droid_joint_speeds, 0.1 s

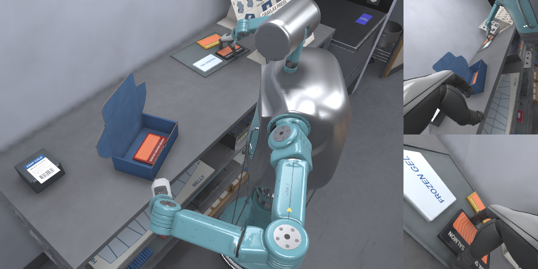R joints 102 114 -119 97 47 -41 43, 268 -706 20, -13 -17 -98, 78 -63 1, 96, tips 14 -11 123, 21 104 125, 4 105 125. L joints 58 90 -56 105 135 -59 -69, 408 352 164, 11 -23 -97, -35 90 -25, 45, tips 15 -16 125, 21 -77 125, 5 -77 125. Torso joints 329. Base. Camera 243 881 1040, 7 -68 -73, -99 -12 2

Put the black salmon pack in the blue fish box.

[0.00, 0.00, 0.00, 0.00, 0.00, 0.00, 0.00, 0.00, 0.003, 0.015, 0.006, 0.000, -0.051, 0.006, 0.000, -0.031, -0.008, 0.00, 0.00, 0.00, 0.00, 0.00, 0.00, 0.00, 0.53, 0.000, 0.000, 0.000, 0.000, 0.000, 0.000, 0.000, 0.000, 0.000, 0.000, 0.000, 0.000, 0.00]
